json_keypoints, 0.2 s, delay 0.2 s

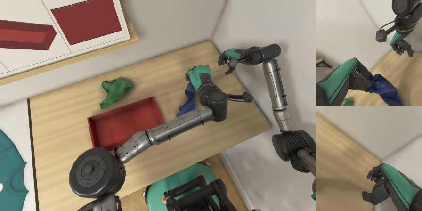R 587 -360 85, -3 -1 -100, 100 -7 -3, 42, tips 15 19 124, 21 75 126, 4 76 125, -13 76 121, -28 77 109. L 534 -163 171, 36 -11 -93, -88 28 -38, 0, tips 13 -37 126, 20 -51 126, 4 -52 127, -13 -47 121, -28 -49 109. Base. Camera 300 103 676, 35 -14 -93, -38 -93 0
{"right": {"points": [590.1, -359.2, 204.7, 555.7, -357.8, 85.6, 617.4, -361.9, 83.8], "thumb": [14.8, 18.5, 124.0], "index": [21.2, 75.2, 125.7], "middle": [3.8, 75.6, 125.1], "ring": [-12.8, 76.3, 121.2], "little": [-27.7, 77.5, 109.1]}, "left": {"points": [490.3, -150.6, 282.4, 525.0, -160.5, 167.6, 542.6, -166.1, 175.1], "thumb": [12.8, -37.4, 125.7], "index": [19.7, -51.4, 125.8], "middle": [3.9, -52.3, 126.5], "ring": [-12.8, -46.8, 121.2], "little": [-27.6, -49.0, 109.0]}, "base": [0.0, 0.0, 0.000]}

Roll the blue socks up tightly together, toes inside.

{"right": {"points": [590.0, -359.4, 204.5, 555.4, -357.9, 85.5, 617.5, -362.0, 83.7], "thumb": [14.7, 18.7, 124.0], "index": [21.2, 75.3, 125.7], "middle": [3.8, 76.1, 125.3], "little": [-27.6, 77.5, 109.1]}, "left": {"points": [522.2, -162.1, 238.7, 562.5, -172.0, 125.6, 580.0, -176.6, 134.0], "thumb": [17.6, -66.6, 114.2], "index": [19.4, -34.3, 119.0], "middle": [4.6, -43.9, 122.2], "ring": [-12.7, -46.6, 121.1], "little": [-27.6, -48.8, 108.7]}, "base": [0.0, -0.1, 0.000]}
